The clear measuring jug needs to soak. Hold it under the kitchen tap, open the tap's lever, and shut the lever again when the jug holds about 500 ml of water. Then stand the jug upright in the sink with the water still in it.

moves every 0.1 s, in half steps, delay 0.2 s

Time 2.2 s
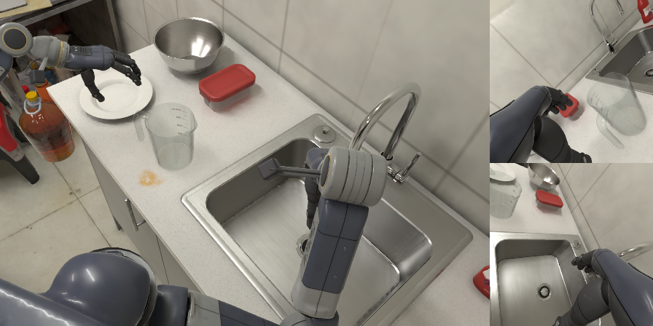C552 R537652353500600500510500599096t515488623i521606624m504606625r487607622l472604602e532667290 L434670439536593508410537476084t515503624i521404626m504403625r488403622l472403606e347664375

hold
hold
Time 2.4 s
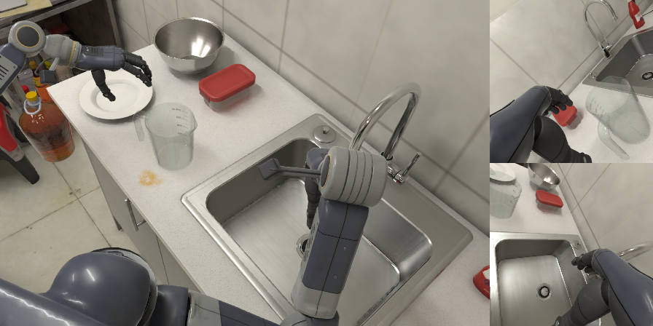C552 R537652352500600500510500599096t515488623i521606624m504606625r487607622l472604602e532667290 L439671439538592507409538482084t515503624i521404626m504403625r488403622l472403606e353663376

hold
hold
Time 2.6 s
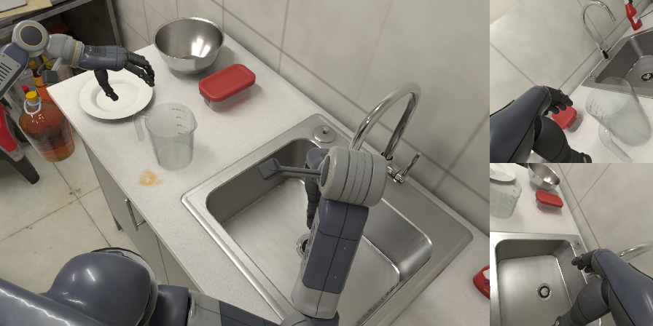C552 R537652352500600500510500599096t515488623i521606624m504606625r487607622l472604602e532667290 L439671440538592507409539483084t515503624i521404626m504403625r488403622l472403606e354662376

hold
hold
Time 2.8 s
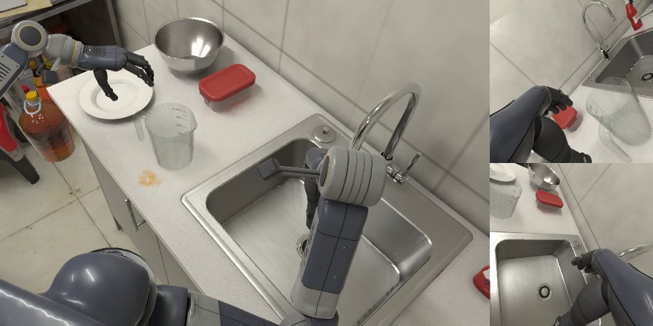C552 R537652352500600500510500600096t515488623i521606624m504606625r487607622l472604602e532667290 L439671440538592507410539483084t515503624i521404626m504403625r488403622l472403606e354662376

L497498495
hold
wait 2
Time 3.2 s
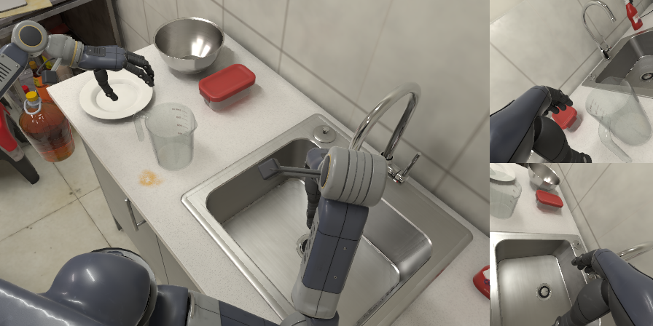C552 R537652352500600500510500599096t515488623i521606624m504606625r487607622l472604602e532667290 L439671440538592507410539483084t515503624i521404626m504403625r488403622l472403606e354663376

L498502499
L498520499
